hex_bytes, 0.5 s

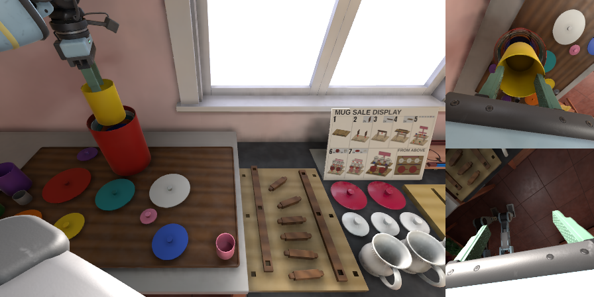R 355 237 -26, 0 100 0, 92 0 -40, 110. L -335 251 509, 0 100 1, 36 1 -93, 54. Base. Head 24 43. Camera 554, 0 69 73, 100 0 0

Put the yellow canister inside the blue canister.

8008008008008008000007FD7FD9FE8008008007BB800800800800800
